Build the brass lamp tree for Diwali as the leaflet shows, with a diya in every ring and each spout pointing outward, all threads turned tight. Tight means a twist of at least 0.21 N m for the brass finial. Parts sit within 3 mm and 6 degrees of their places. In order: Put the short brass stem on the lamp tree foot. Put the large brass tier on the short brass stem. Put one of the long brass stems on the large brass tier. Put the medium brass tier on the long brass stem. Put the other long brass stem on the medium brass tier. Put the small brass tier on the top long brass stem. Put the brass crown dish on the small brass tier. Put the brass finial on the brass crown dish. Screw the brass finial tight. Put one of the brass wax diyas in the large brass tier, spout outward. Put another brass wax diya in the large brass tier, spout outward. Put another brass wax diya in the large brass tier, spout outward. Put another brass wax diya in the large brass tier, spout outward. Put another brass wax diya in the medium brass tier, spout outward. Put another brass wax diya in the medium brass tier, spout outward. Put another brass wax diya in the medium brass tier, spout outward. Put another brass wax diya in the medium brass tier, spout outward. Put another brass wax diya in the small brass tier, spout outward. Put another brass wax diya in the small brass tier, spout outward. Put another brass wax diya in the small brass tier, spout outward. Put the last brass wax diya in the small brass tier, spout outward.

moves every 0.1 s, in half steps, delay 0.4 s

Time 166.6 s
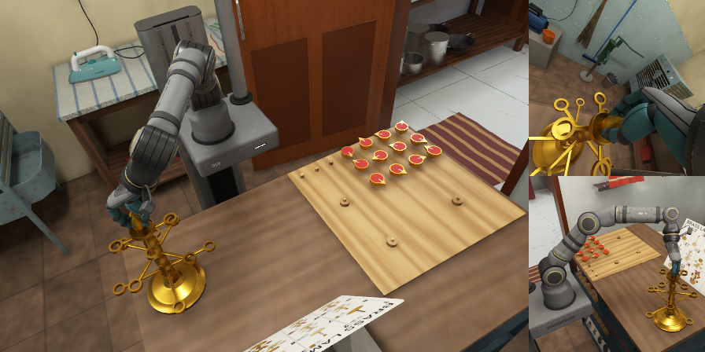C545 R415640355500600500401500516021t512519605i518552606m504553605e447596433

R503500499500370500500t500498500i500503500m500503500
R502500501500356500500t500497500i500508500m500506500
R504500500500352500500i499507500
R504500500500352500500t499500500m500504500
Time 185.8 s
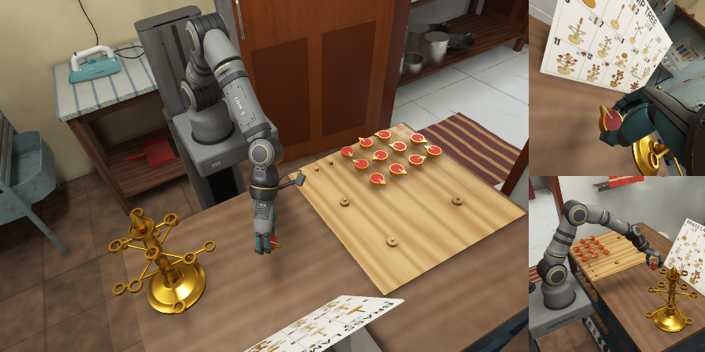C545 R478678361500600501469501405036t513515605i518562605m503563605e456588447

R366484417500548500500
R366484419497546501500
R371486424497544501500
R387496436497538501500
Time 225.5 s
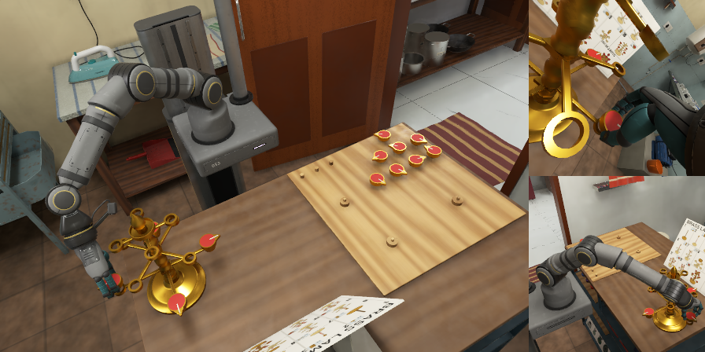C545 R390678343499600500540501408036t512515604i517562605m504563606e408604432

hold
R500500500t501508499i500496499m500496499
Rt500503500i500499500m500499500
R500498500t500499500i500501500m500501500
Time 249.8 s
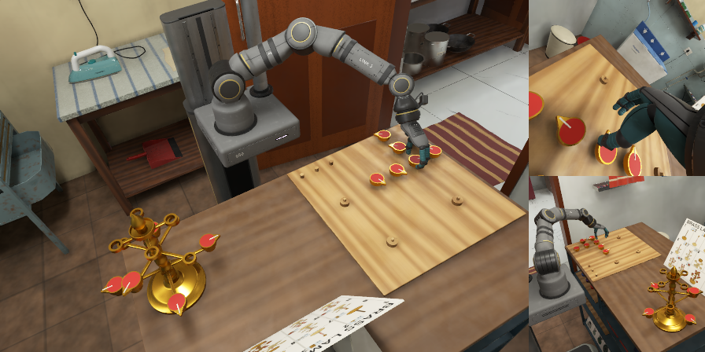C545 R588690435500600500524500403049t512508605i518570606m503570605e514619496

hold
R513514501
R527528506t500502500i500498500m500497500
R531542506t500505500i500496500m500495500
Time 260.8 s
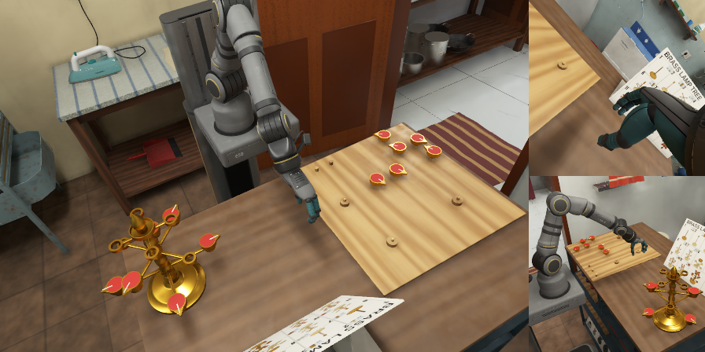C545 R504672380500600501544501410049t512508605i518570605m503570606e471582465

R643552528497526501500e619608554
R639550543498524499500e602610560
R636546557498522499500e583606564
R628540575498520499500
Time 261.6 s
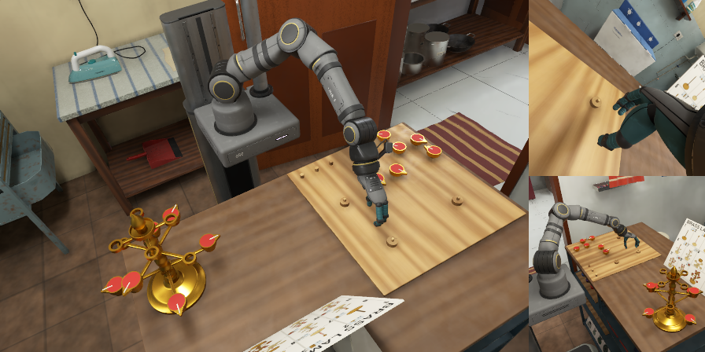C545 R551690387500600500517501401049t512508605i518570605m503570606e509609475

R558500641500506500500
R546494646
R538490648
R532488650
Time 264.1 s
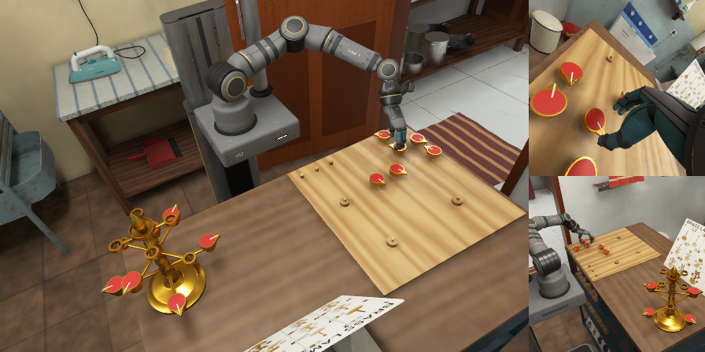C545 R581694459500600500507500400049t512508605i518570605m503570606e509626518

R514534499t500505500i500495500m500494500
Rt500504500i500495500m500494500
Rt500499500i499500500m500494500
Rt501503499i500498499m500499499
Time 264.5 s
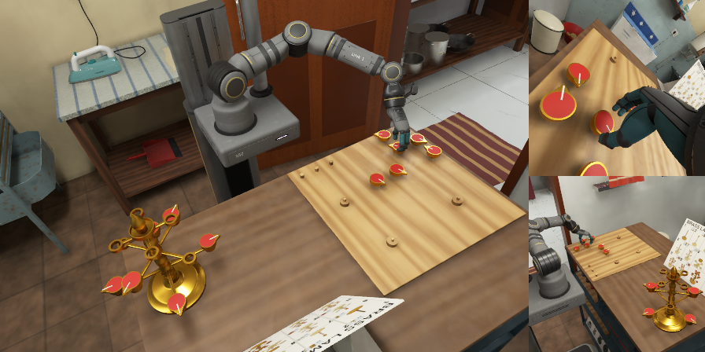C545 R585698459499600500507500400042t512512605i518566605m503567606e511629516

Rt501510499i500495499m501499499
Rt501514498i500493499m501498499
Rt501510499i500495500
Rt501510498i499494499m500496499
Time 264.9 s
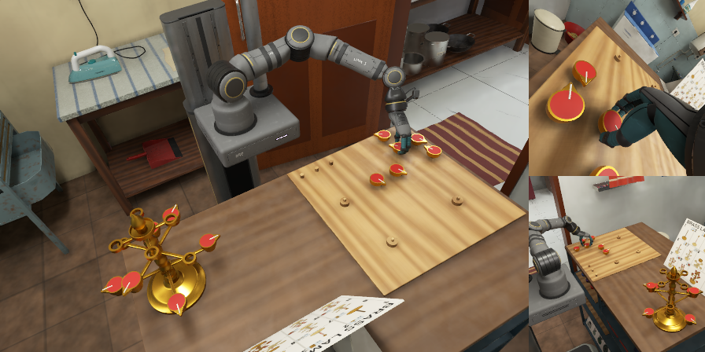C545 R586701459500600500507500400038t512513605i518564605m503563606e512632515

hold
hold
hold
R498498499
R498494499
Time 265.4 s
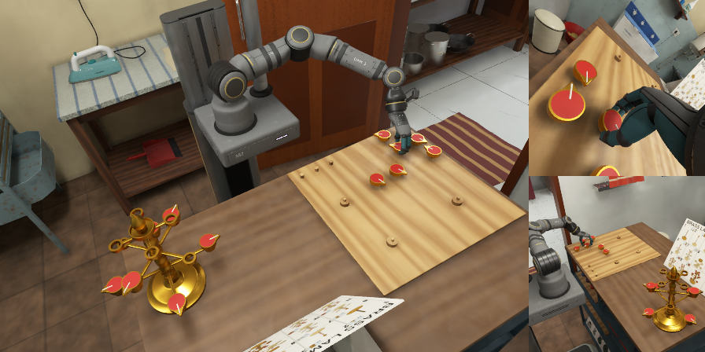C545 R586701459500600500507500400037t513514604i518564605m504563605e512632515

R498486499
R496476495
R482462483
R462452467
R435448444
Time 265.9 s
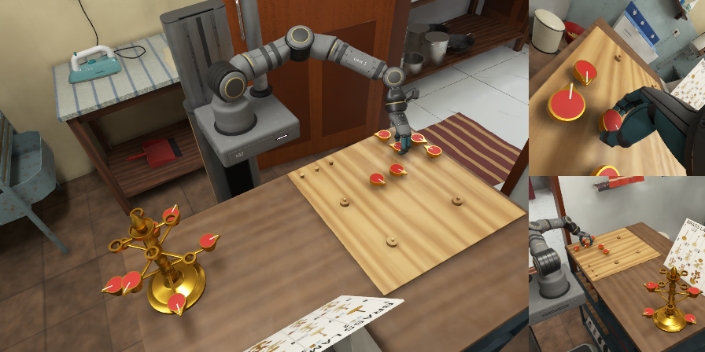C545 R586701459500600500507500400037t513514604i517563605m503563605e512632515

R413446427
R399448415t500512498i500492499e467428509
R390448410t500513498i500491499m500495499e467426502
R387448408t500514498e468428491
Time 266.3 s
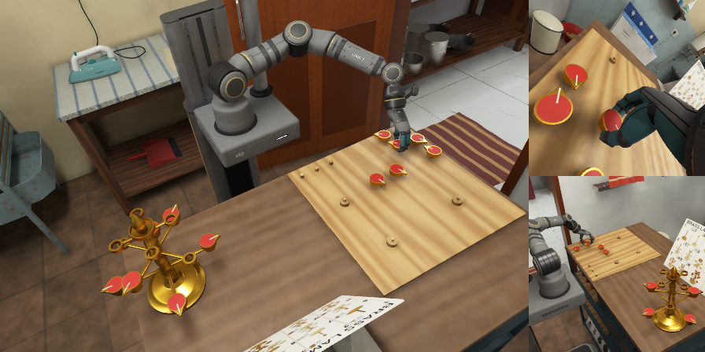C545 R583696456500600500507500400037t513514604i517563605m503563605e511628515

R387448408t501514498e469426482
R388448406e467426472
R388448406500498500500e467428465
R388448406
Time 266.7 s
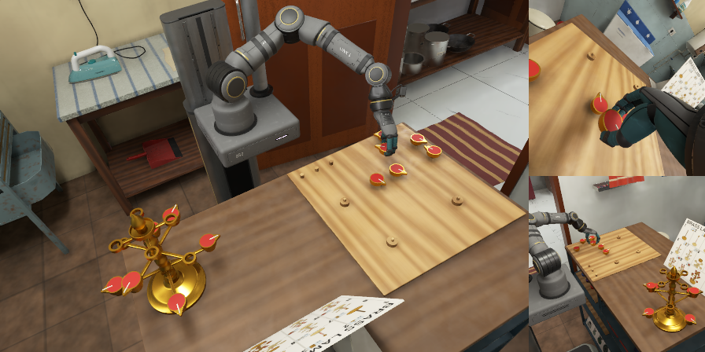C545 R571689446500600500507500400036t512515604i518563605m503563605e506617517

R388448406
R386448405
R388448406
R388448406499500502500
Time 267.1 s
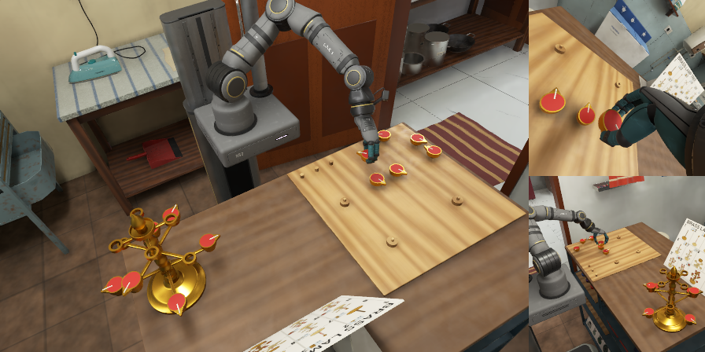C545 R554680432500600500507500400036t512515604i518563605m503563605e501605514

R388448406
R387450408
R387450408
R387448408
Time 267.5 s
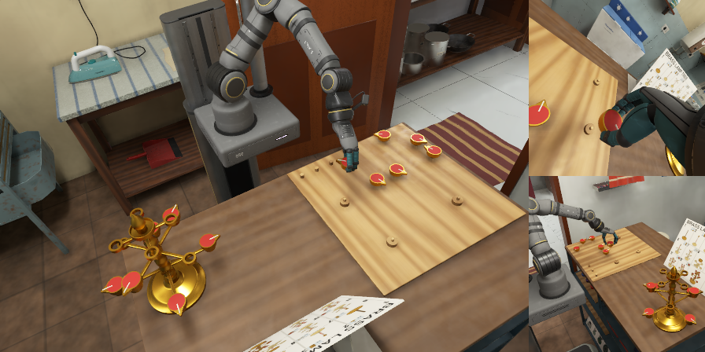C545 R534671416501600500508500400036t512515604i518563605m503563605e495595506

R388448406500498500500
R388448406
R388448406
R388446406
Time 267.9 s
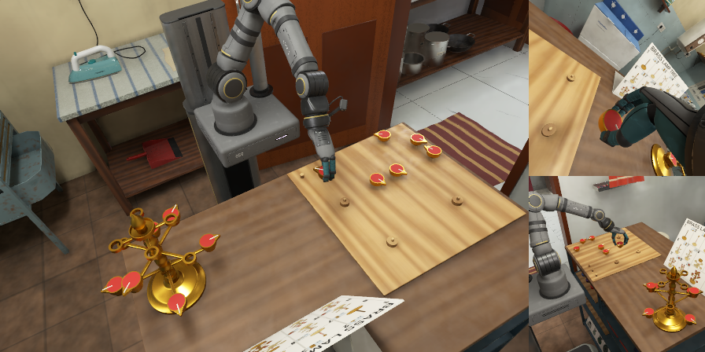C545 R517664402500600500509500400036t512515604i518563605m503563605e488586496

R388446406
R388446406
R388446406
R388446406
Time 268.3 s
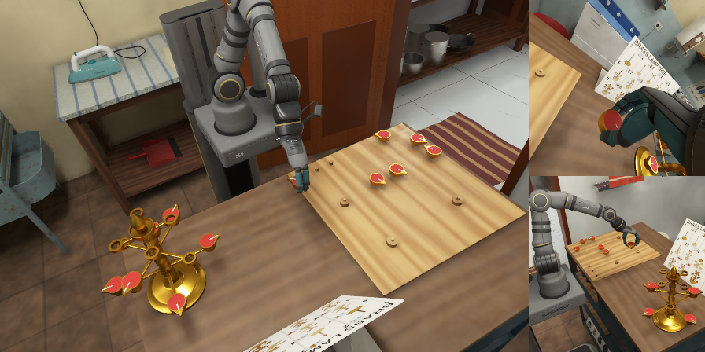C545 R500656388500600500510500400036t512515604i518563605m503563605e478581485

R385448407499498502500
R385448407
R384450409
R382450412e487536410
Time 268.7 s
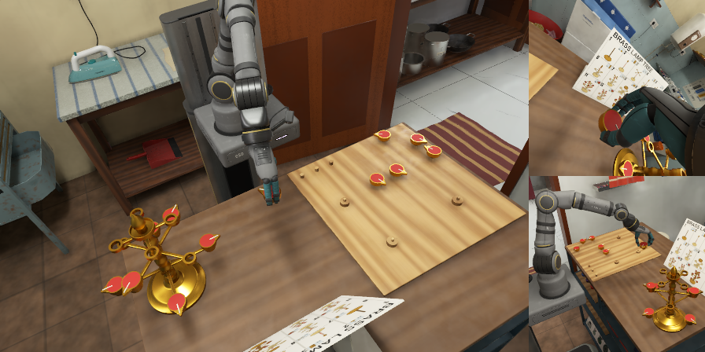C545 R483648373500600500510500400036t512515604i518563605m503563605e472580476

R379448417e476540408
R373448428e464544410
R369450439
R363450454
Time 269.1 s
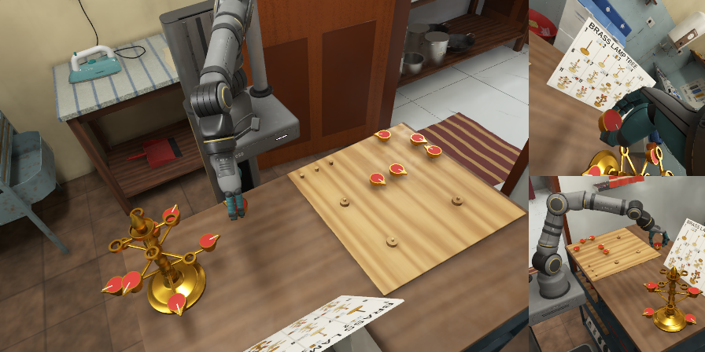C545 R466639359499600500511500401036t512515604i518563605m503563605e471583464

R360452471
R357456492
R356460515
R360466540500498500500
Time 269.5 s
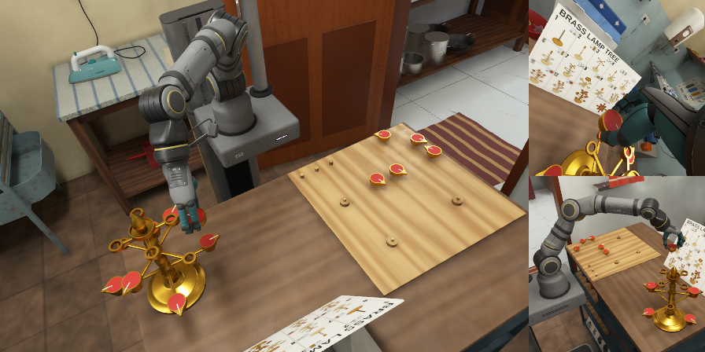C545 R447632348499600500510500401036t512515604i518563605m503563605e466589450

R363472558
R369482573
R375496578
R383524576
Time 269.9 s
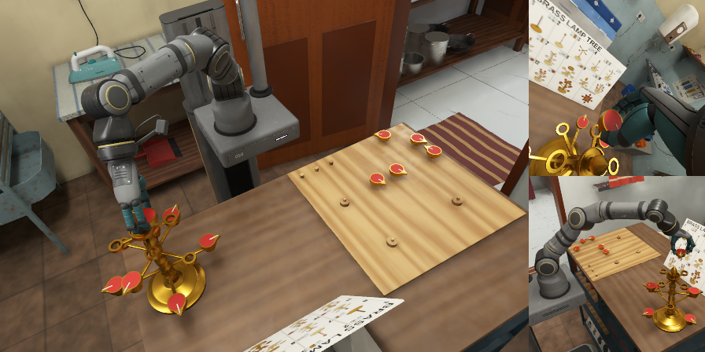C545 R425625347499600500511500401036t512515604i518563605m503563605e454595442

R395554567e477490517
R427592543
R460620518
R490638497
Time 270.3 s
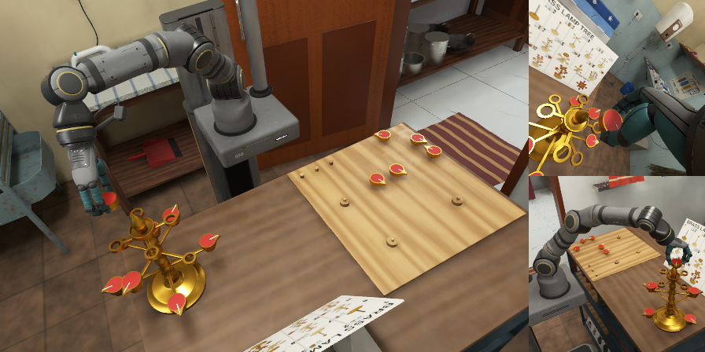C545 R407622356499600500511500401036t512515604i518563605m503563605e445593444

R508640486
R512624486
R511602488
R508566493
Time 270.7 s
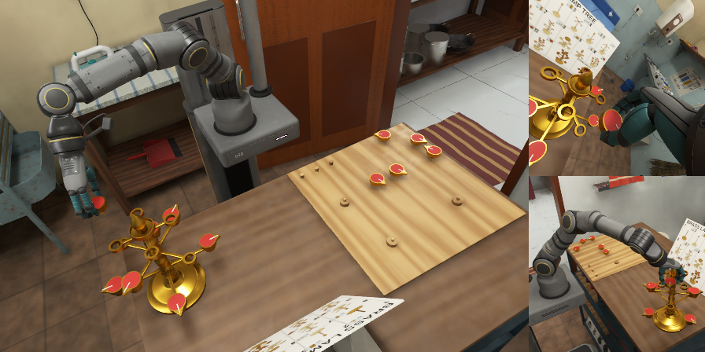C545 R393636364500600500512500401036t512515604i518563605m503563605e442592446

R505536496
hold
hold
hold
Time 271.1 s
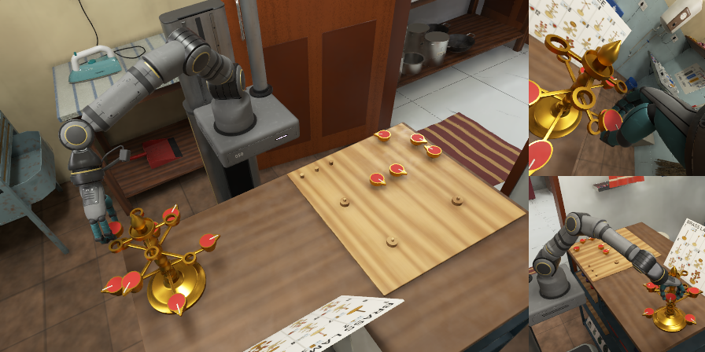C545 R394655362500600500511500401036t512515604i518563605m503563605e443594443

R500498500
hold
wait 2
R502498501
hold
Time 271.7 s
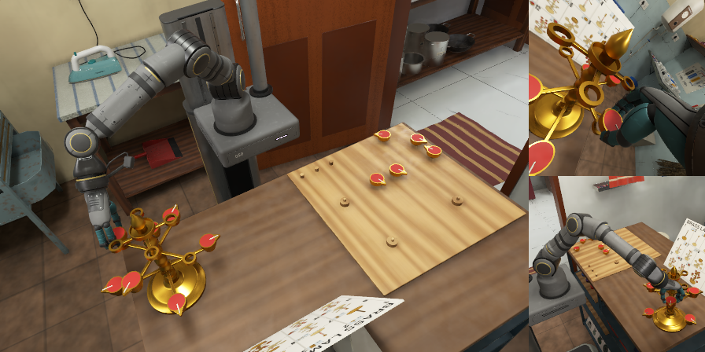C545 R395658362499600500511500401036t512515604i518563605m503563605e443595442

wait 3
R500508500
R501516498498500499500
R501524498
R503526499
R502520501
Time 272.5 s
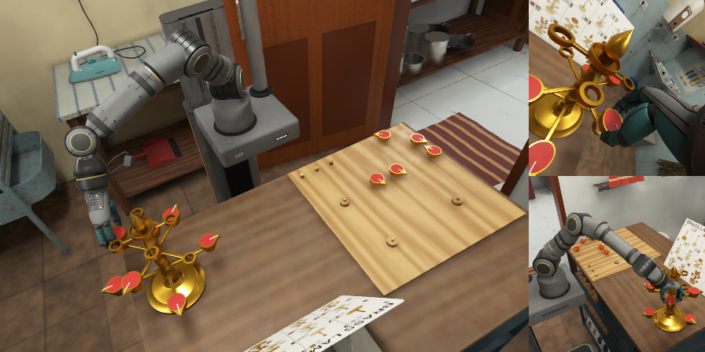C545 R395658362499600500511500401036t512515604i518563605m503563605e443595442

hold
R500504500
hold
hold
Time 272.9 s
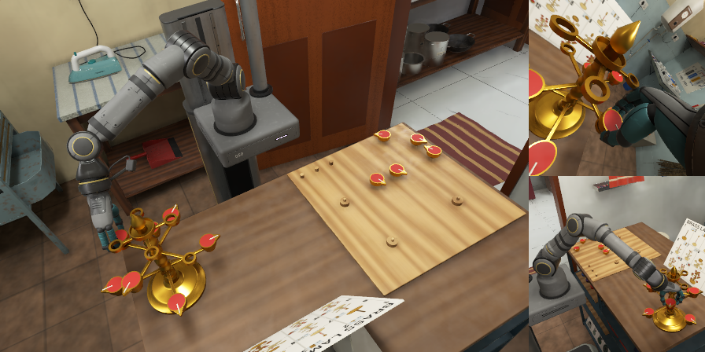C545 R395661362500600499511499401036t512515604i518563605m503563605e442595442

hold
hold
R501502498
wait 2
Rt501507499i500495499m500498500
Rt500501500i500501500m500500501
R501500498t500499500m500501500
Rt500499500i500502500m500502500
Rt500498500i500502500m500502499
R502494501t500498500i500503500m500503500
R502474504t500495500i500505500m500505500
R508448507t501496500i500504500e515484513
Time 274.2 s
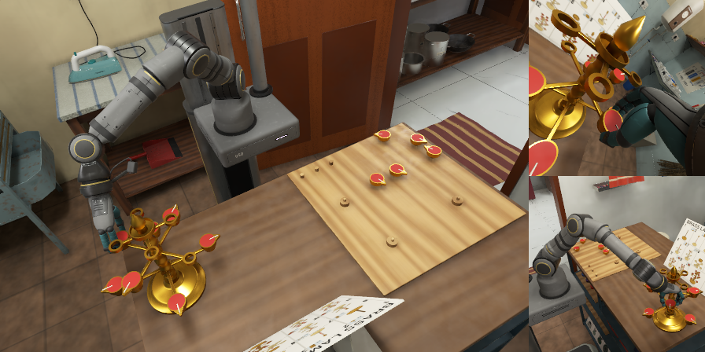C545 R395663362500600499511499401039t512513604i518564605m503564606e442596442

R519420515t501498500e523472525
R530398524
R539380532
R545368537
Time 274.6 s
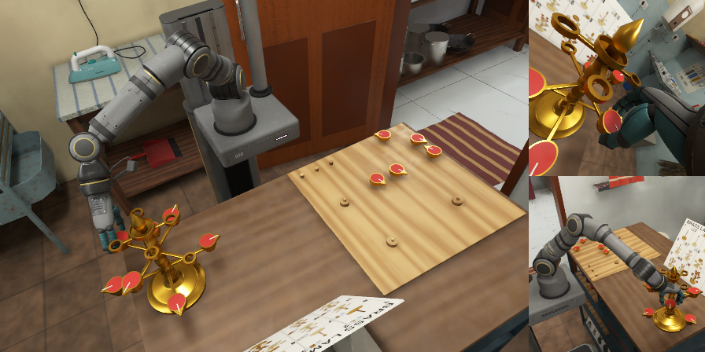C545 R395661362500600499511499401047t512510604i518569605m503568605e442595442

R556366534
R572372527500502500500
R593390514502506501500
R613410500502510501500
